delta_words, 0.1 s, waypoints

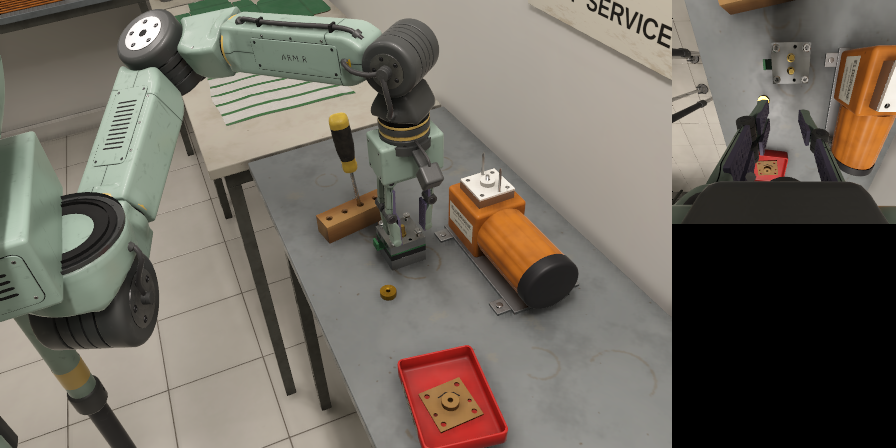R 41 546 639, 0 100 1, 95 -1 32, 38. Base. Camera 665, -7 64 76, 99 11 0

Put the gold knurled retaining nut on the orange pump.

R left 36 down 59 near 24 tipaway 0 B500500500
